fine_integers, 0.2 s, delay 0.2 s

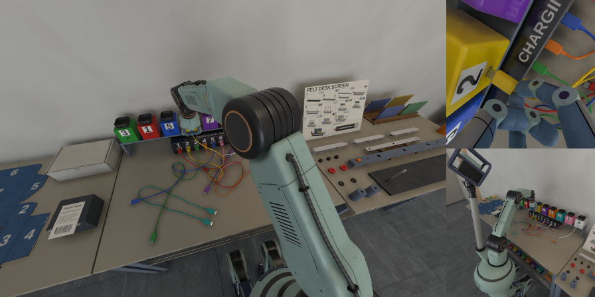R 623 212 144, 29 2 -96, -96 2 -29, 13, tips 0 28 102, 7 -2 143, -8 -2 143. Base. Camera 60 192 644, 64 -16 -75, -24 -97 0
62330,21210,14378,-20356,20710,-2755,1276,0,2819,10208,703,-180,14286,-754,-154,14329,0,0,0

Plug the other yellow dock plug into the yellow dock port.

63278,21202,14424,-20341,20708,-2766,1958,0,2819,10239,-1218,-446,13137,1149,-427,13221,-3,2,0
